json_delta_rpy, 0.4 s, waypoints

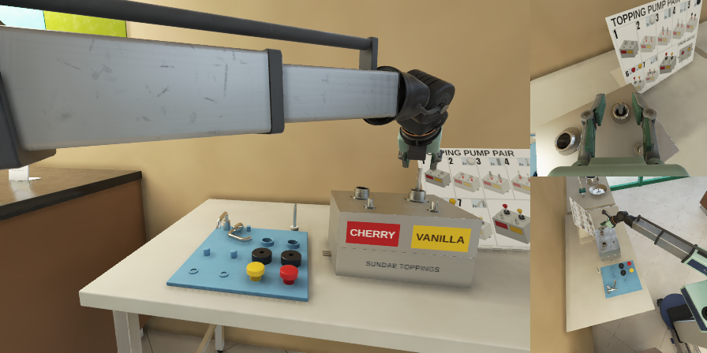R 775 672 1026, 36 74 -57, 90 -44 0, 44. Base. Camera 507 38 1100, -16 97 -19, 99 16 1

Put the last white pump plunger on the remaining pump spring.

{"arm": {"position": {"x": -90.2, "y": 19.4, "z": 18.3}, "rotation": {"roll": 0.2, "pitch": -0.1, "yaw": 5.4}}, "base": {"forward": -0.1, "left": 0.0, "turn_left": 0.0}}
